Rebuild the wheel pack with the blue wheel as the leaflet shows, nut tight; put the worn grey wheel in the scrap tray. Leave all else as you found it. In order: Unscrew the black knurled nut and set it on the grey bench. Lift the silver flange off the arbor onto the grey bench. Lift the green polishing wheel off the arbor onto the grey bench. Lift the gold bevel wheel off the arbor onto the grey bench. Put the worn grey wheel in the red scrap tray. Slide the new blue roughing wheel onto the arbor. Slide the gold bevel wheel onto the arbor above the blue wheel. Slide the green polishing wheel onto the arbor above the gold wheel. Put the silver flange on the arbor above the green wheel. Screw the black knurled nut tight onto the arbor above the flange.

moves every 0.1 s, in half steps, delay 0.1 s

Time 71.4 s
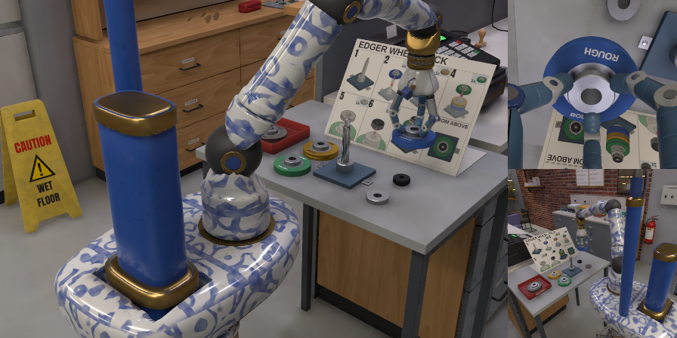C527 R589642576501600500449500586038t500472646i523513646m477513646e534557520

R392456568e454478517
R396472567
R409486558
R431504543
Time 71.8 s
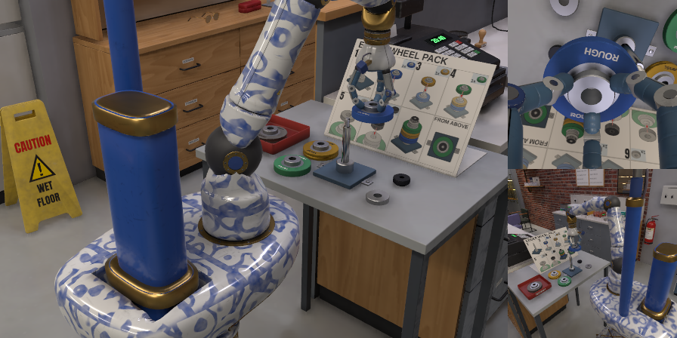C527 R567633590501600500449501586038t500472646i523513646m477513646e523551523

R458514528
R481512512
hold
hold
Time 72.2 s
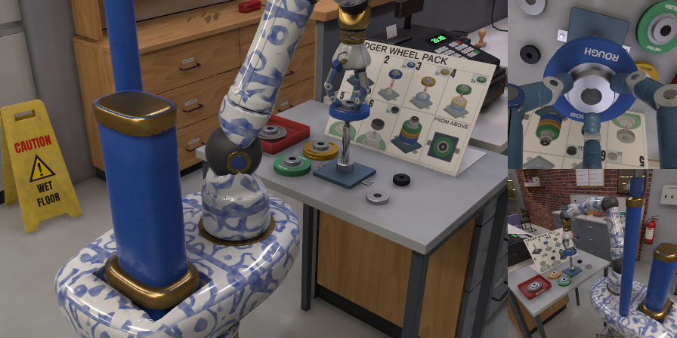C527 R556635596501600500449501586038t500472646i523513646m477513646e520551526

hold
R499516501
R494532503
R496540501
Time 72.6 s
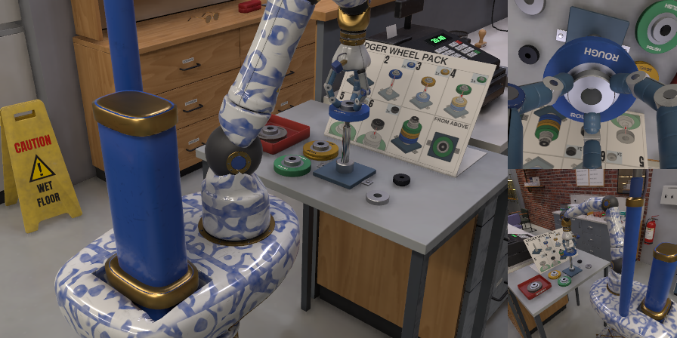C527 R556636597500600500449500586038t500472646i523513646m477513646e521551526

R500540500
R501538499
R500536500
R499540499
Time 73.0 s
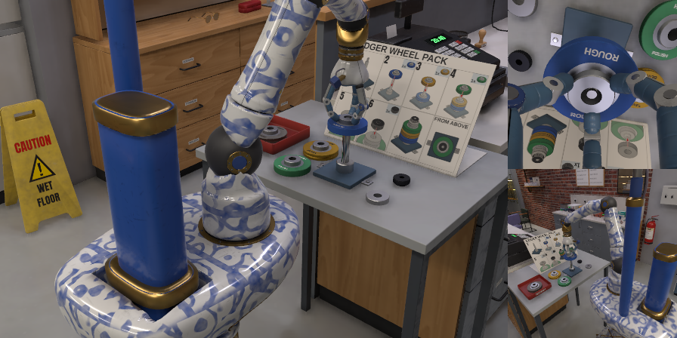C527 R556646597500600500449500586038t500472646i523513646m477513646e524553528

R500544500
R500550500
R500554500
R500554500
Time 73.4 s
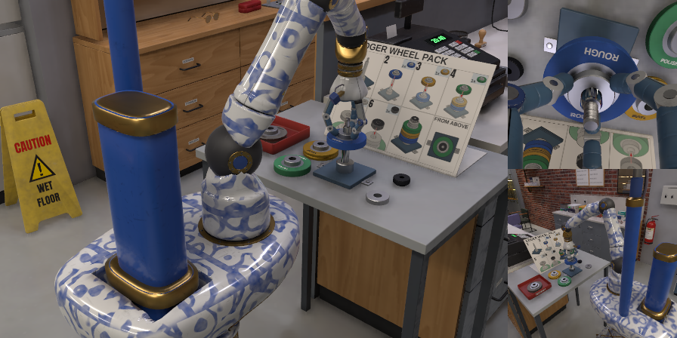C527 R555656597500600500449500586038t500472646i523513646m477513646e528555530

R500550500
R500536500
R500520500
R500508500
